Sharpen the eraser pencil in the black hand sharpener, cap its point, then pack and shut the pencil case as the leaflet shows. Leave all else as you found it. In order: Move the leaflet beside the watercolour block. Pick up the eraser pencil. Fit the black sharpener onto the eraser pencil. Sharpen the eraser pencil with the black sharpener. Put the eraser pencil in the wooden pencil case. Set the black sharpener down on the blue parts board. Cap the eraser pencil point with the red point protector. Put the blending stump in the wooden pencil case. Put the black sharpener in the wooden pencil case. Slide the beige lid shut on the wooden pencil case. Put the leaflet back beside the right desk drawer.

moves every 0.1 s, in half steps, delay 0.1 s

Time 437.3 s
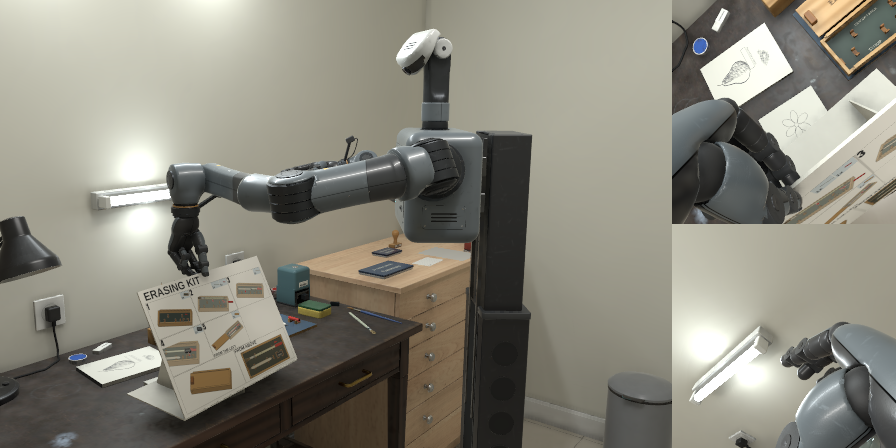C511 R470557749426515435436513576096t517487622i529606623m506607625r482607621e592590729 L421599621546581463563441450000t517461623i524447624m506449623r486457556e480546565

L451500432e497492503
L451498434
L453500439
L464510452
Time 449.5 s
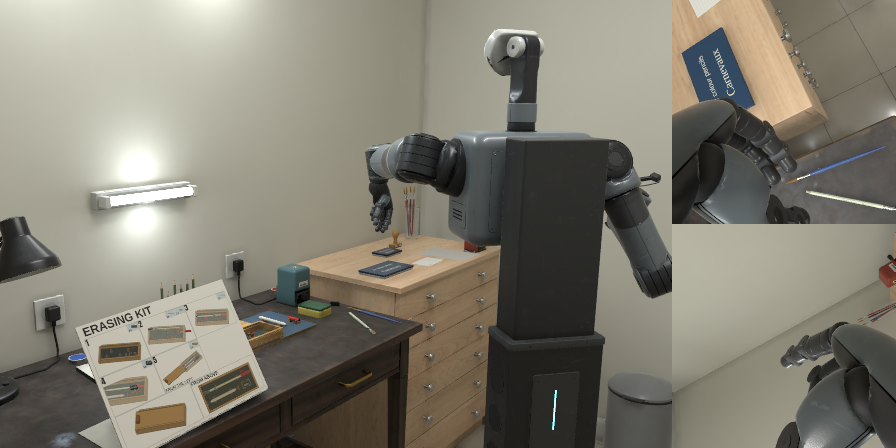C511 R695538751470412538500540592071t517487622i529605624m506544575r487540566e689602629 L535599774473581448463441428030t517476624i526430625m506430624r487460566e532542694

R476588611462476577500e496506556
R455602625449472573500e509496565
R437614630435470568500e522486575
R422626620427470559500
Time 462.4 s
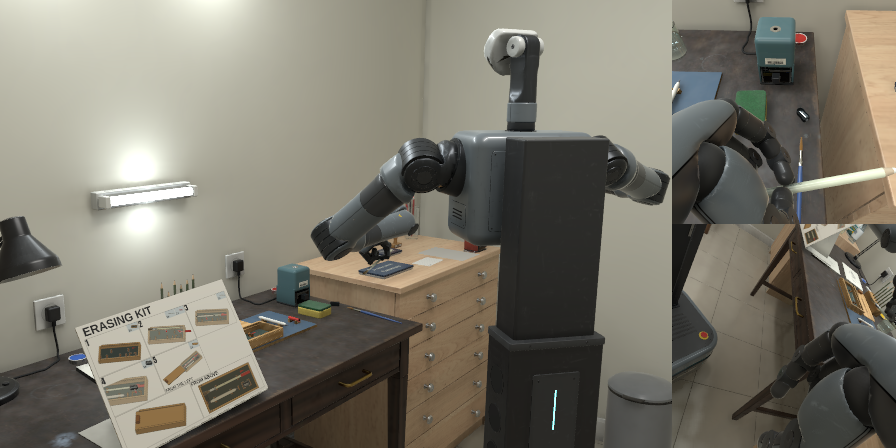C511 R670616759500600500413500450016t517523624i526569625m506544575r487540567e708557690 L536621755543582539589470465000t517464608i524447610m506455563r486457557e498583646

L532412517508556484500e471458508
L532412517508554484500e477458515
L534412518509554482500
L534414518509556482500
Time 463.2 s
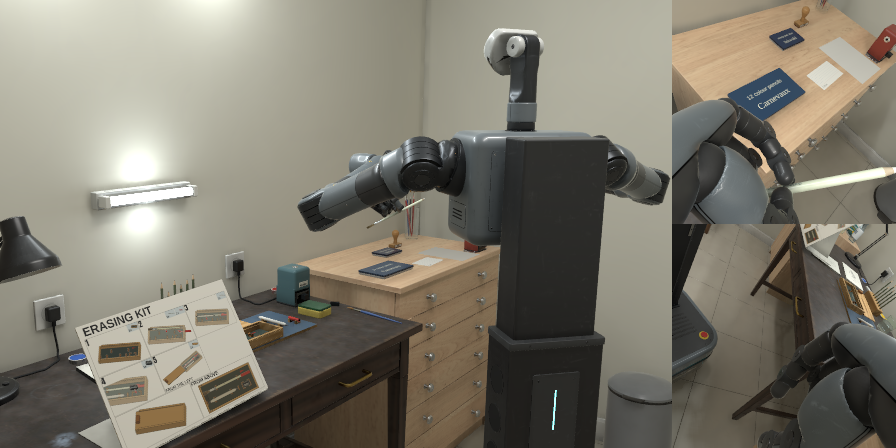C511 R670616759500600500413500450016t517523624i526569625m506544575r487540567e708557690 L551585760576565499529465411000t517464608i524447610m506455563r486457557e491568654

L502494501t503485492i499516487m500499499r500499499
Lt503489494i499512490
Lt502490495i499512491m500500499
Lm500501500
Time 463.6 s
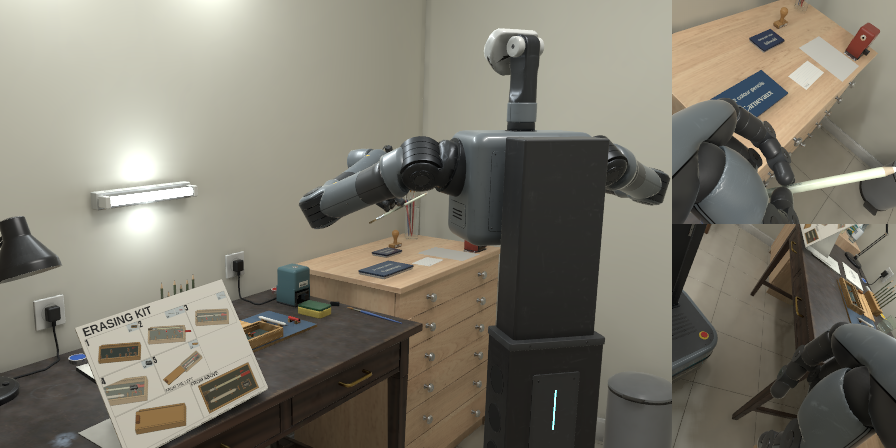C511 R670616759500600500413500450016t517523624i526569625m506544575r487540567e708557690 L552582760577564495523466409000t517464608i524448610m506454562r486456556e491567656

hold
hold
L500500500
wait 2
L500500500 B500500501
B500500506
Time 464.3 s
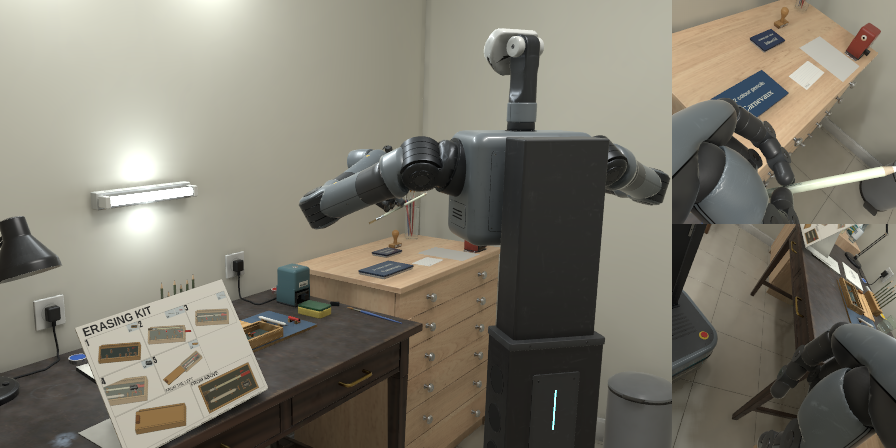C511 R670616759500600500413500450016t517523624i526569625m506544575r487540567e708557690 L552582760577564496523466409000t517464608i524448610m506455562r486456556e491567656

B500500514
B500500524
R496498500 L496500500 B500500533
B500500541
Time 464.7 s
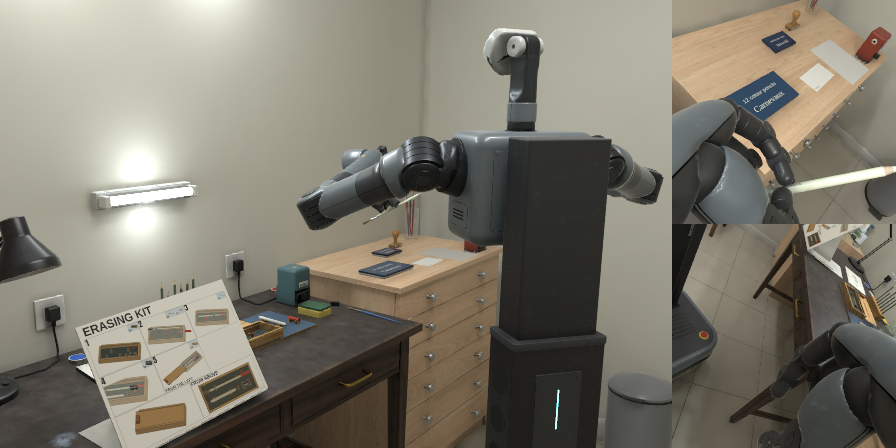C511 R663616762500600500416500446016t517523624i526569625m506544575r487540567e706557693 L545582757577564499528466410000t517464608i524448610m506455562r486456556e490567652

L497500498 B500500547
B500500553
R500500500 L500500497 B500500559
L498500499 B500500565
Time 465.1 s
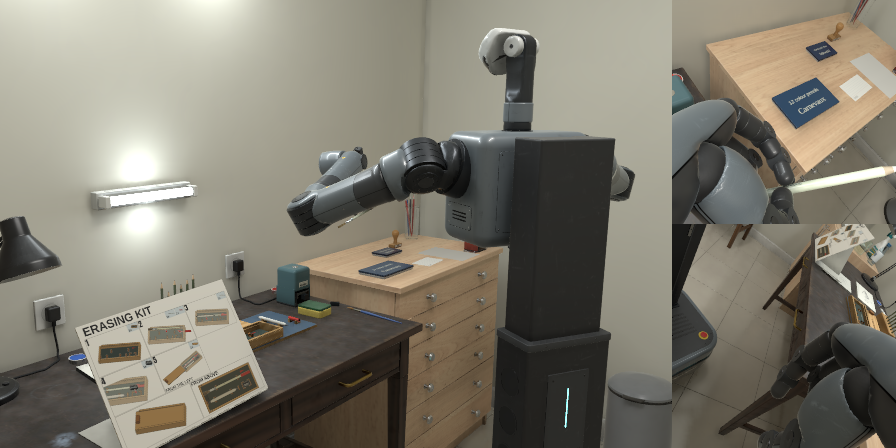C511 R640616769500600500425500434016t517523624i526569625m506544575r487540567e693557707 L524582747576564511541466416000t517464608i524448610m506455562r486456556e485567635

R497500500 B499500570
B499500575
L500498497 B500500579
B500500581
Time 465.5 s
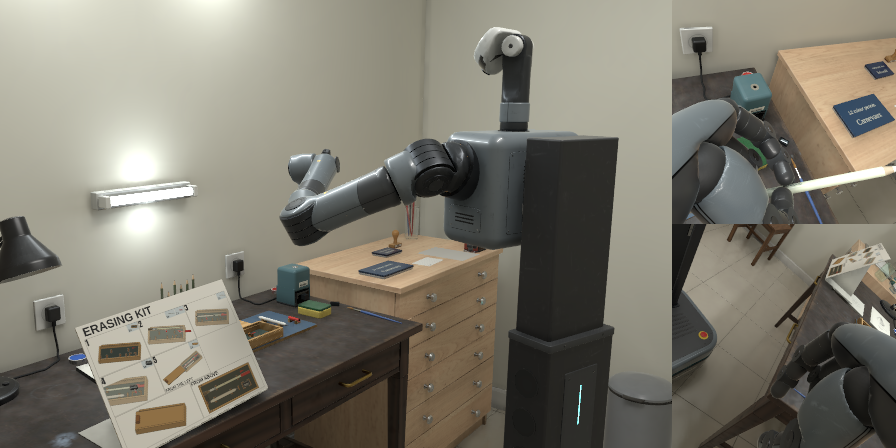C511 R605616773500600500441500419016t517523624i526569625m506544575r487540567e671557723 L497582726572564527558466426000t517464608i524448610m506455562r486456556e483567609

R499498498 L499500498 B500500582
B500500582
B499500582
B499500581
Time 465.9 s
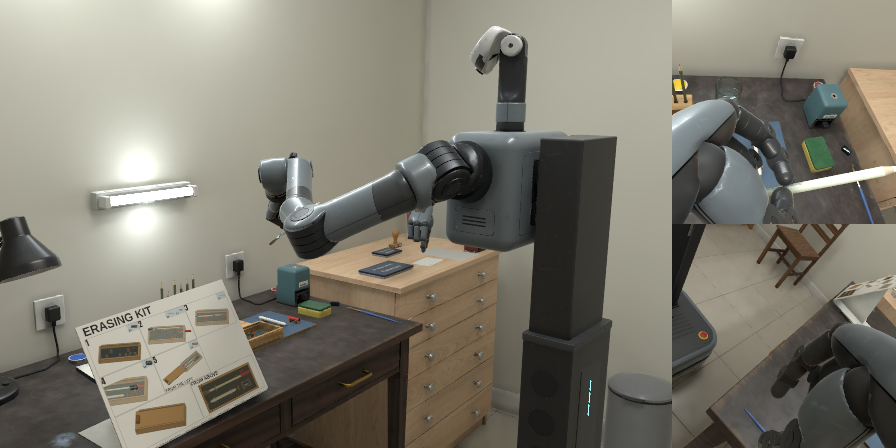C511 R565616767500600500463500407016t517523624i526569625m506544575r487540567e642557736 L472582695563564544575466443000t517464608i524448610m506455562r486456556e488567579

B500500579
B500500577
B500500573
B500500568
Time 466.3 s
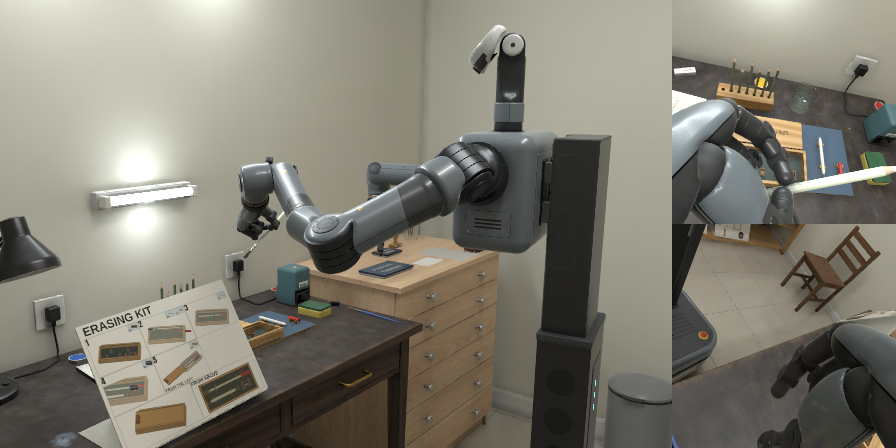C511 R530616753500600500485500401016t517523624i526569625m506544575r487540567e612557741 L456582661551564557586466462000t517464608i524448610m506455562r486456556e499567552

R502500500 B499500562
B499500555
R504500502 L502498502 B500500549
B500500543
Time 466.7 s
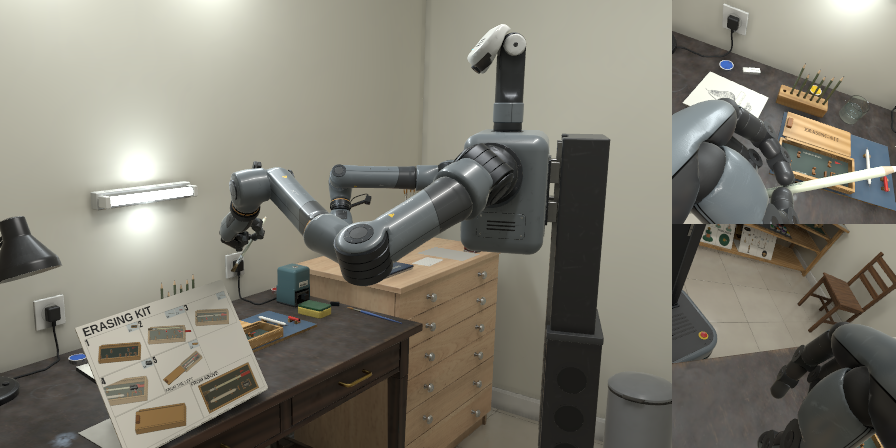C511 R506616737500600500504500400016t517523624i526569625m506544575r487540567e587557739 L450582633540564566591466478000t517464608i524448610m506455562r486456556e513567532

L500500504 B500500535
B500500527
B500500518
R504500502 L502500502 B500500509
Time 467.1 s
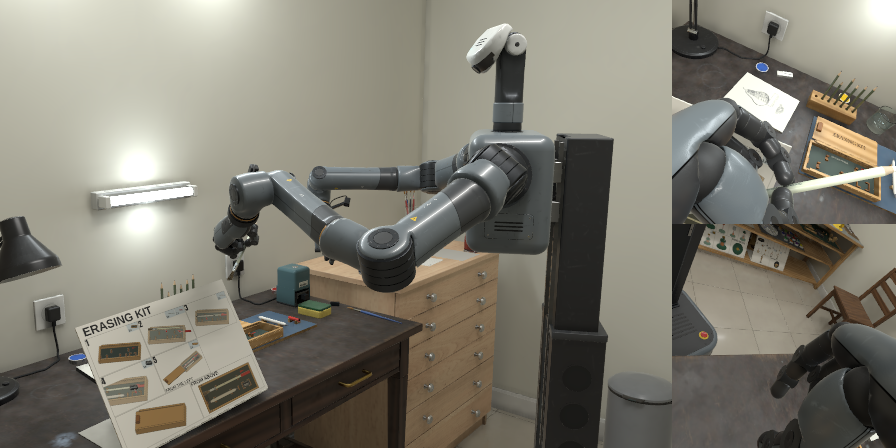C511 R494616726500600500514500401016t517523624i526569625m506544575r487540567e573557736 L449582617533564570593466488000t517464608i524448610m506455562r486456556e522567522

B502500500
B508500491
B519500479
R496502504 L496502504t503490496i499512490m500500501r500501501 B530499467
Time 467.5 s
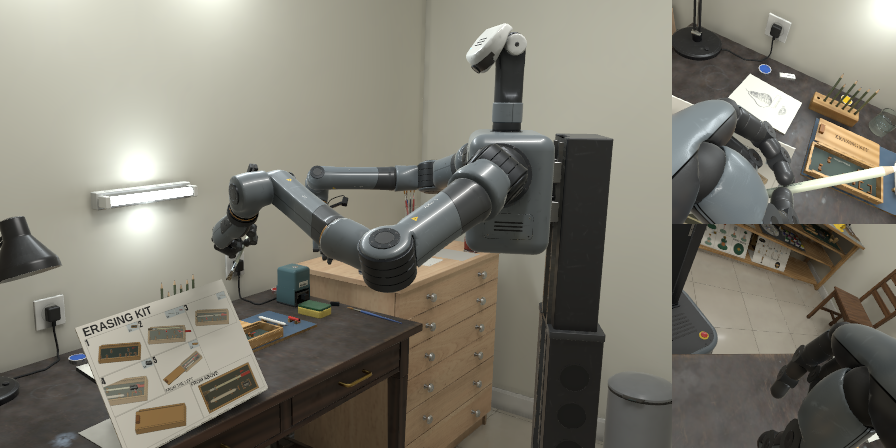C511 R493615727500600500514500401016t517523624i526569625m506544575r487540567e571557736 L447582618533564569593466487000t517464608i524448610m506455562r486456556e522567522

R494504505 L492506505498502498500 B539499456
L492506508 B547498449
B554497443
R502502502 L502498504t503488494i499513490 B559497438
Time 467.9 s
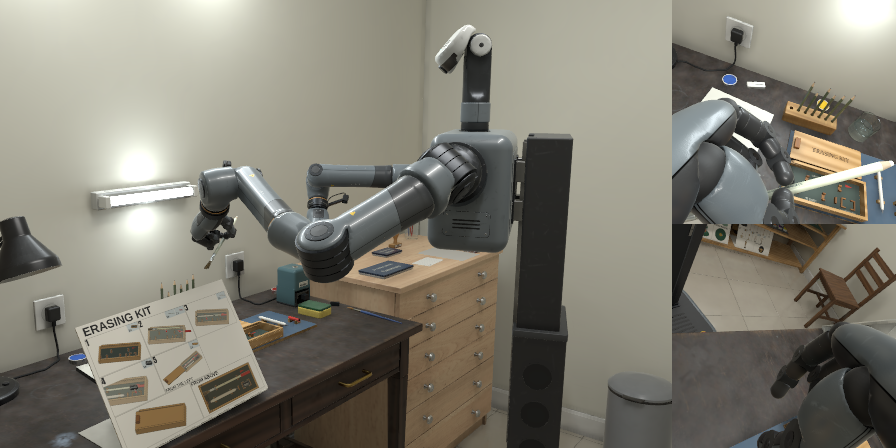C511 R490616746500600500501500400016t517523624i526569625m506544575r487540567e569557743 L431582644542564564590465475000t517465608i524448609m506455563r486457556e496567536

Lt503489495i499512491 B561496437
B561496436
L500500502 B560496438
B556496443
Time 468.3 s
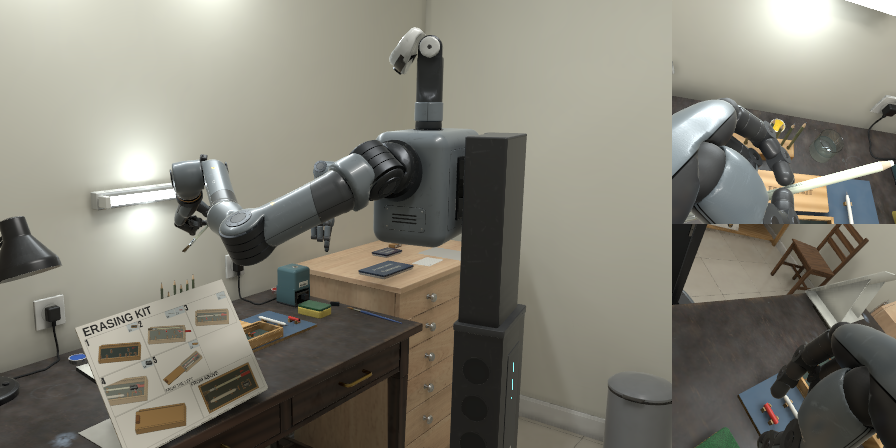C511 R492616773500600500481500402016t517523624i526569625m506544575r487540567e570557755 L414582684554564554584465458000t517465608i524448609m506455563r486457557e458567566

B551497449
B544498457
R503496497 B536498466
L502498493 B526499474
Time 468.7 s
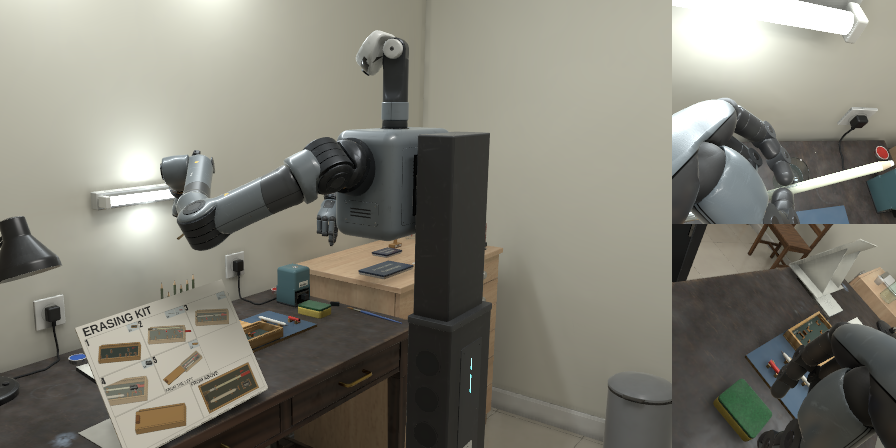C511 R497616794500600500467500406016t517523624i526569625m506544575r487540567e571557765 L406582718562564545576465446000t517465608i524448609m506455563r486457557e430567596

B516499486
R500496496 L503496492503498501500
hold
hold
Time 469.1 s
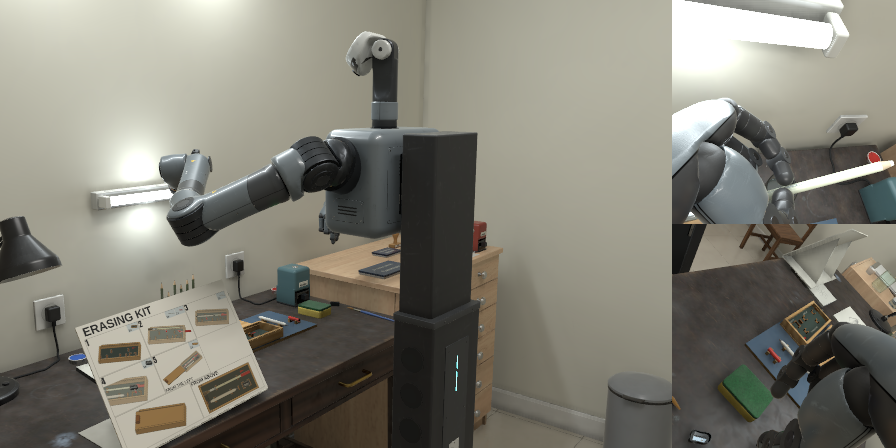C511 R498616799500600500463500407016t517523624i526569625m506544575r487540567e571557768 L405583726563564544575465443000t517465608i524448609m506455563r486457557e422567607

L501498497500500500500
hold
hold
hold
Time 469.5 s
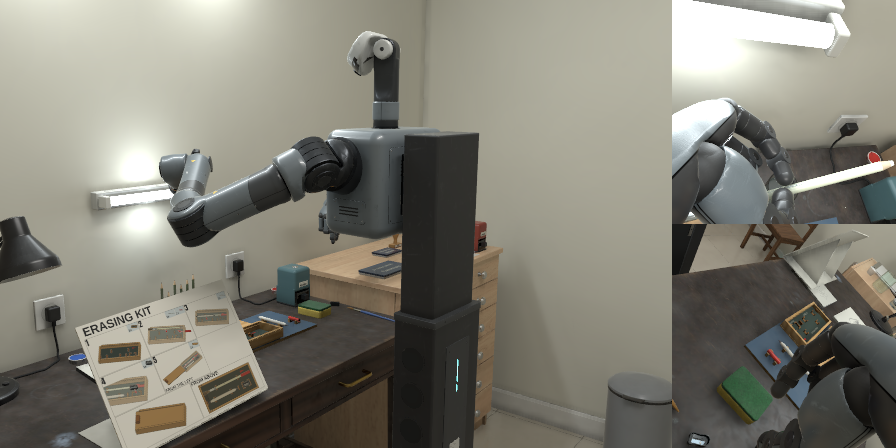C511 R498616798500600500463500407016t517523624i526569625m506544575r487540567e571557768 L405582726563564544575466443000t517465608i524448609m506455563r486457557e422567606

hold
hold
hold
R499524498 B500500500
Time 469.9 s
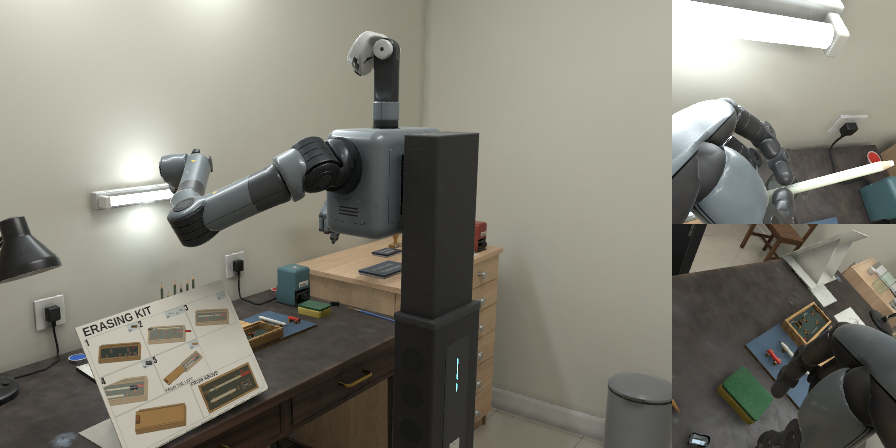C511 R498616798500600500463500407016t517523624i526569625m506544575r487540567e571557768 L405582725563564544575466443000t517465608i524448609m506455563r486457557e422567606

R500548496500498500500
R503570492
R502582490
R501588488500498500500
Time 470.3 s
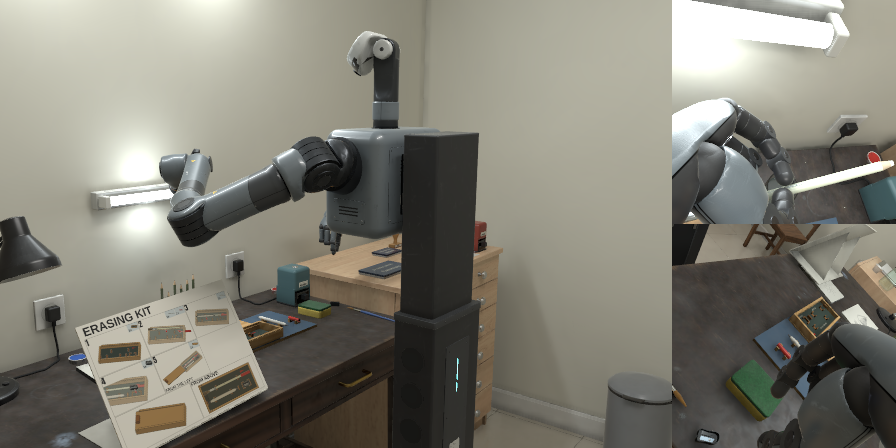C511 R498627797500600500464500407016t517523624i526569625m506544575r487540567e570561767 L405582726563564544575466443000t517465608i524448609m506455563r486457557e422567606

R501590488
R500588489502496499500
R500586489
R500568491
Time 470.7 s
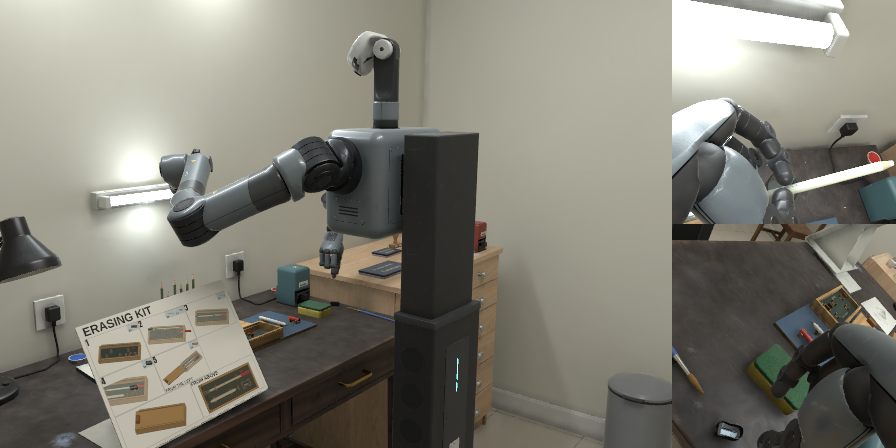C511 R499647795500600499466500406016t517523624i526569625m506544575r487540567e565569764 L405582726563564544575466443000t517465608i524448609m506455563r486457557e422567606

R501548493
R501524497501498502500
hold
hold
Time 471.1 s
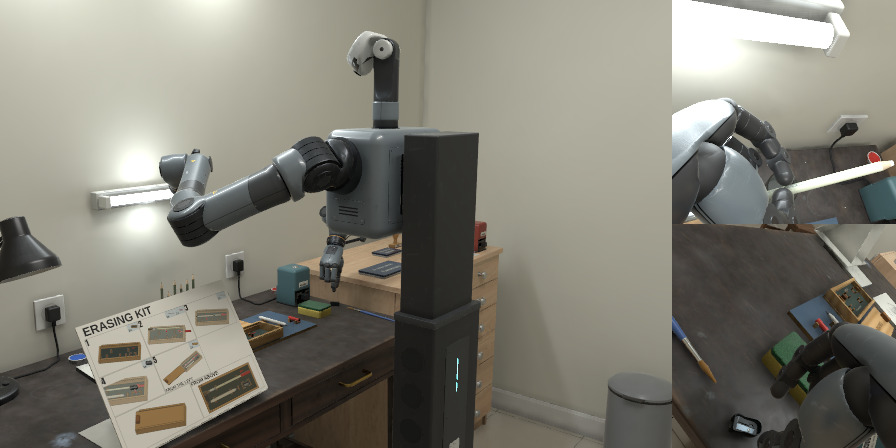C511 R499656794500600500467500406016t517523624i526569625m506544575r487540567e560574761 L405582726563564544575466443000t517465608i524448609m506455563r486457557e422567606

hold
R501520497500502500500
R501542497500504500500
R500550496500504500500e474512492
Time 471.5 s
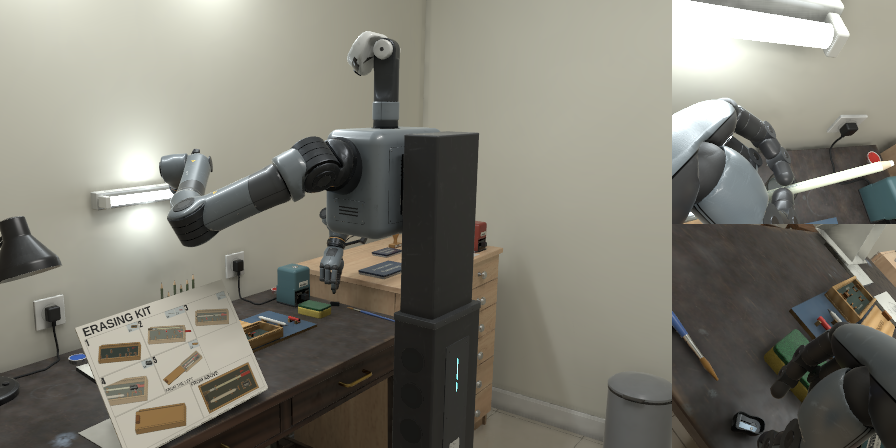C511 R499659793500600500466500406016t517523624i526569625m506544575r487540567e559574761 L405582726563564544575466443000t517465608i524448609m506455563r486457557e422567606

R500546496502504499500
R501528497
hold
hold
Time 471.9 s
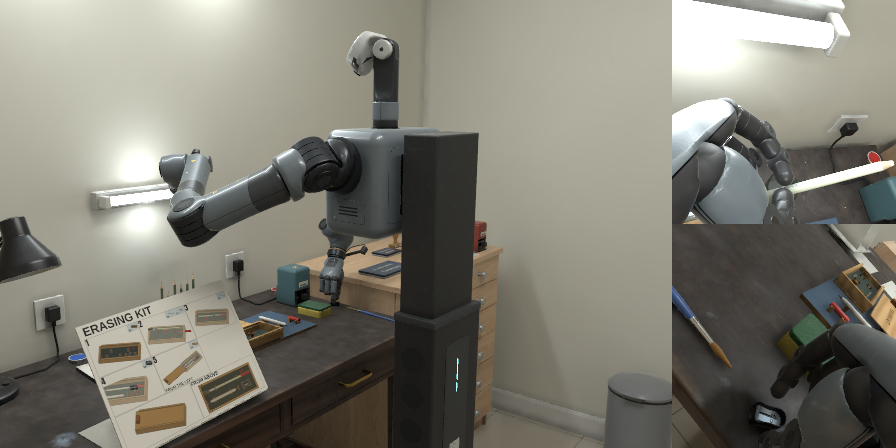C511 R499667793500600500464500407016t517523624i526569625m506544575r487540567e555577759 L405582726563564544575466443000t517465608i524448609m506455563r486457557e422567606

R502500499
R500506500
R500510500
R500510500
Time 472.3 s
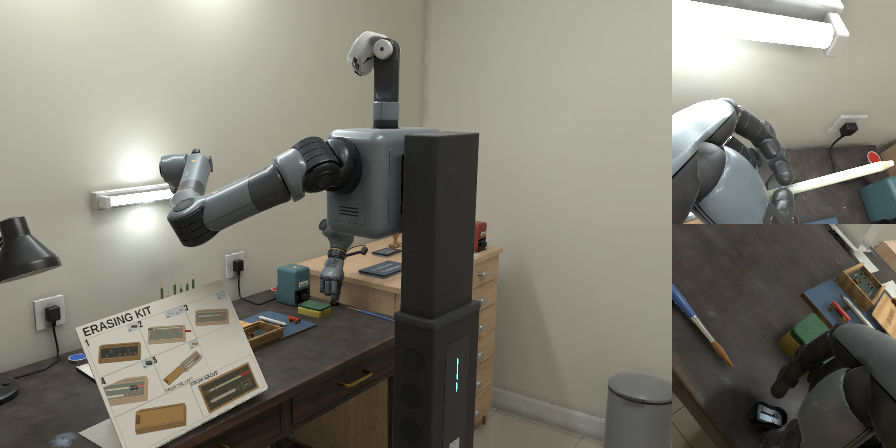C511 R499668793500600500464500407016t517523624i526569625m506544575r487540567e554577759 L405582726563564544575466443000t517465608i524448609m506455563r486457557e422567606

R500510500
R500510500
R499510498
R500500500
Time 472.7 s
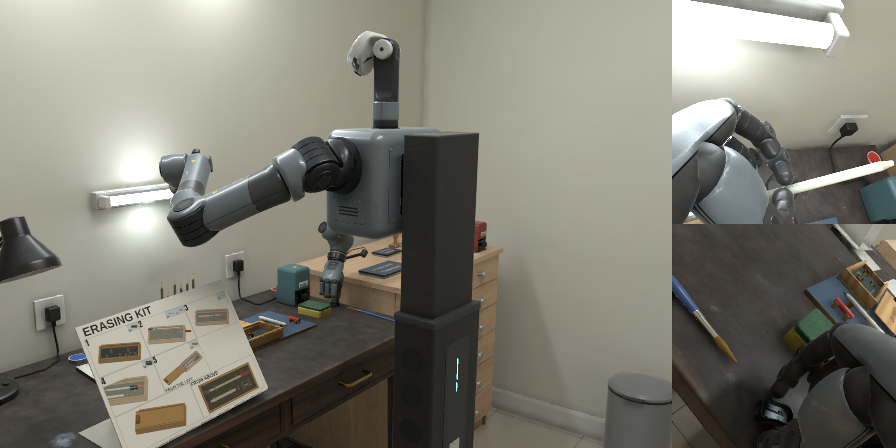C511 R499670793500600500464500407016t517524624i526569625m506544575r487540567e552578758 L405582726563564544575466443000t517465608i524448609m506455563r486457557e422567606

Rt499500500
hold
hold
hold
hold
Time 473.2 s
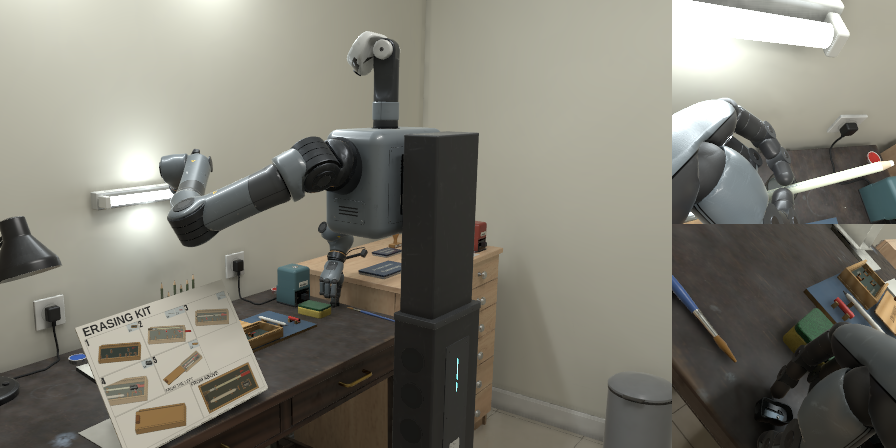C511 R499669793500600500464501407016t517524624i526569625m506544575r487540567e552578758 L405582726563564544575466443000t517465608i524448609m506455563r486457557e422567606

hold
R500498500t500503500i500498500
Rt500505500i500496500 Lt504489494i499511492
Rt500505500
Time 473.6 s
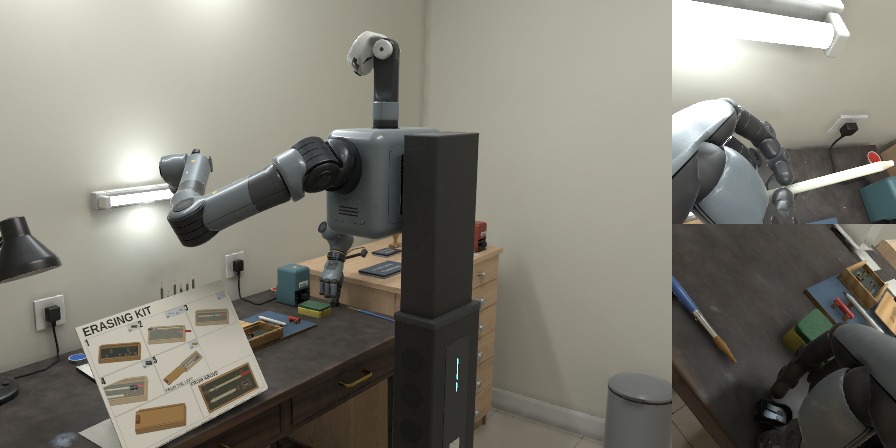C511 R499669793500600500464500407014t517525624i525568625m506544575r487540567e552578758 L405582726563564544575466443000t517465608i524448609m506455563r486457557e422567606

Rt500505500i500496500
Rt500504500i500496500
Rt500504500i500496500
Rt500504500i500496500
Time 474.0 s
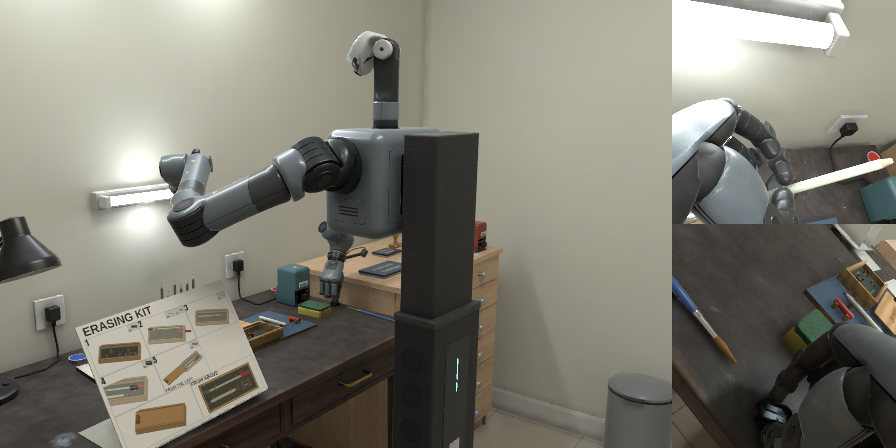C511 R499669793500600500464500407006t517531624i525563625m506544575r487540567e552578759 L405582726563564544575466443000t517465608i524448610m506455563r486457557e422567606

Rt500505500i500496500
Rt500502499i500498499
Rt501508497i499492497m500500498r500500498
Rt502513495i499487495m500500497r500500497
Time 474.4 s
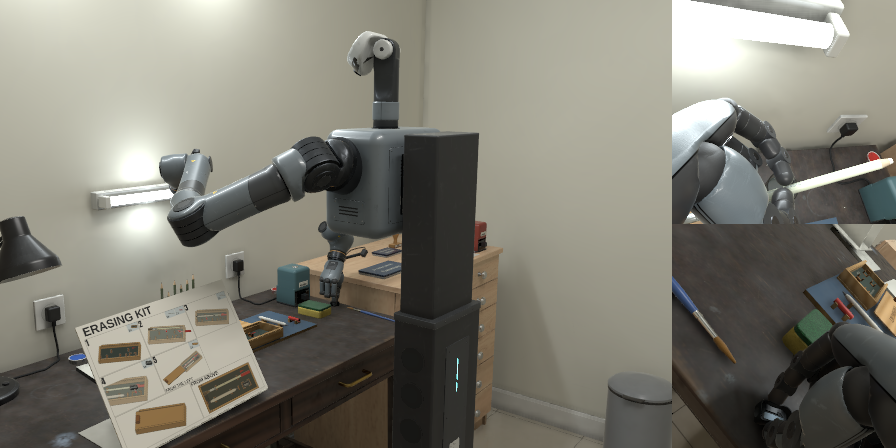C511 R499669793500600500464500407003t516533624i525561625m506544575r487540567e552578759 L405582726563564544575466443000t517465608i524448610m506455563r486457557e422567606

Rt502515495i499486495m500500497r500500497
Rm500500497r500500497
Ri499486495m500500497r500500497
Rt504513496m500500497r500500497
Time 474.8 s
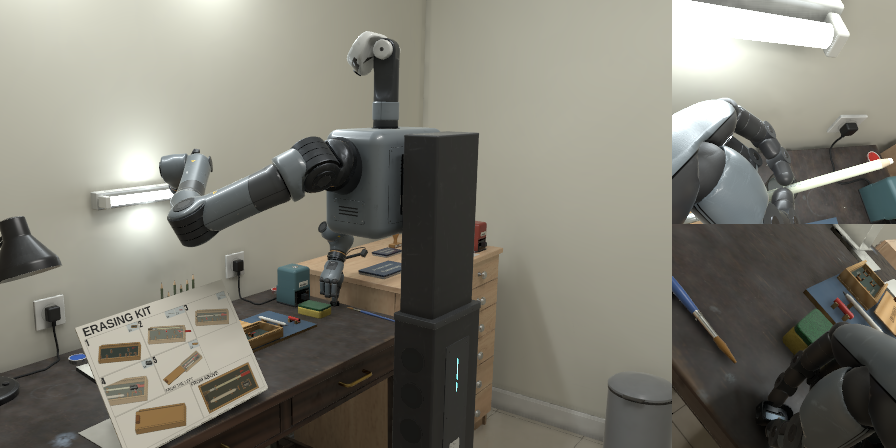C511 R499669793500600500464500407001t515535623i525560624m506544571r487540563e552578759 L405582726563564544575466443000t517465608i524448610m506455563r486457557e422567606

Rm500500497r500500497
hold
R500498500m500500497r500501497
R500490500 L503504503
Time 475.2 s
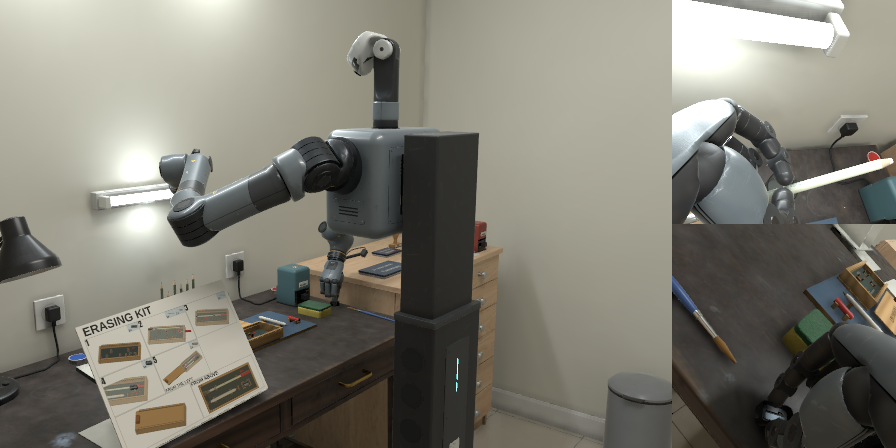C511 R499669793500600500464500407001t515534623i525560624m506544567r487540559e552578758 L405582726563564544575466443000t517465608i524448610m506455563r486457557e422567606

R502478499m500500497 L508508508
R506458495m500501498r500501499 L512512512
R516440491 L513514514
R518432486498502501500 L513516514
